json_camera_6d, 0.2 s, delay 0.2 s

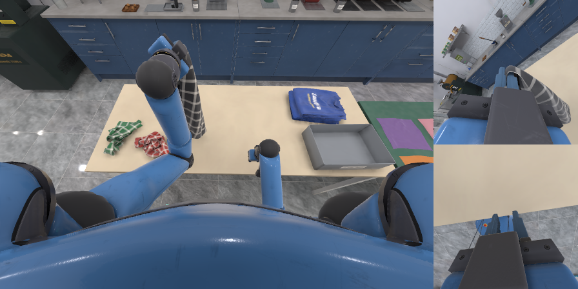R 196 77 761, 0 27 96, 100 1 0, 30. L -121 -299 449, 1 -74 67, 59 55 60, 6. Base. Head 0 62. Camera 850, 0 -47 -88
{"right": {"position": [0.196, 0.077, 0.761], "rotation": [0.007, -0.962, 0.272, 1.000, 0.007, -0.001], "gripper": 0.030}, "left": {"position": [-0.121, -0.299, 0.449], "rotation": [0.811, -0.386, -0.440, 0.585, 0.546, 0.600], "gripper": 0.006}, "base": [0.000, 0.000, 0.000], "head": [0.002, 1.083]}

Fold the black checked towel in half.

{"right": {"position": [0.196, 0.078, 0.760], "rotation": [0.007, -0.963, 0.271, 1.000, 0.006, -0.001], "gripper": 0.030}, "left": {"position": [-0.122, -0.298, 0.448], "rotation": [0.811, -0.385, -0.441, 0.585, 0.545, 0.600], "gripper": 0.004}, "base": [0.013, -0.093, 0.000], "head": [0.002, 1.083]}
